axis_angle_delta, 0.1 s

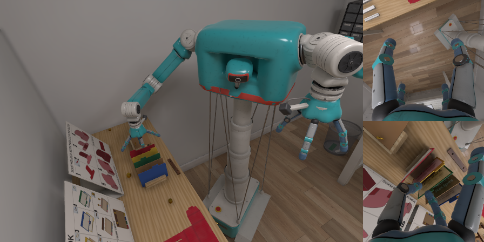R 455 -336 168, -1 0 -100, 45 89 -1, 12, tips 0 -13 124, 96 0 108, 0 12 123, -96 0 108. L 410 336 472, 0 0 -100, 0 -100 0, 126, tips 0 73 123, 73 0 123, 0 -73 123, -73 0 123. Base. Camera 901 337 851, -61 -53 -59, -59 80 -11

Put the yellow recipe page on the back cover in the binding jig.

right position: 0.0 0.2 -2.5; rotation: -0.09 0.23 -0.97 0.5; gripper: 1.2; thumb: 0.0 0.0 0.0; index: 0.0 0.0 0.0; middle: 0.0 0.1 0.0; ring: 0.0 0.0 0.0
left position: 0.0 0.0 0.0
base: 0.0 0.0 0.0
